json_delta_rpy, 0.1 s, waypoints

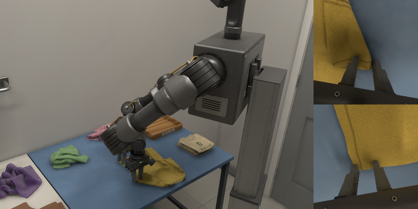R 527 46 815, 4 9 -99, -93 37 0, 28. L 377 129 817, 0 0 -100, 37 93 0, 28. Base. Camera -244 1152 1755, 42 -81 -41, -88 -48 4

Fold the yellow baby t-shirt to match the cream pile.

{"right": {"position": {"x": -1.6, "y": 0.2, "z": -1.7}, "rotation": {"roll": 0.4, "pitch": -0.4, "yaw": -0.1}, "grip": 0.21}, "left": {"position": {"x": -0.2, "y": -1.9, "z": -0.9}, "rotation": {"roll": -0.3, "pitch": -0.1, "yaw": -0.3}, "grip": 0.19}}
